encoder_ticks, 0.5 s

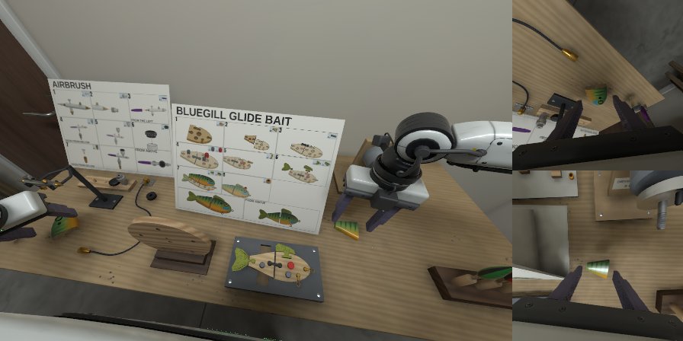R joints 108 51 -113 119 -84 77 -103, 393 -213 48, -1 0 -100, -20 -98 0, 73. L joints 114 125 -115 137 49 -81 -118, 293 557 52, 36 40 -84, -74 68 0, 73. Torso joints 389. Base. Head 7 46. Camera 150 10 459, 69 8 -72, 12 -99 0
3281,2625,762,3399,1097,2927,872,73,3345,3471,743,3602,2600,1128,703,73,389,0,0,2048,2127,2572

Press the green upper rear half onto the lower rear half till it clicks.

3258,2619,753,3391,1074,2909,873,73,3345,3471,744,3602,2601,1128,702,73,389,0,0,2048,2126,2572
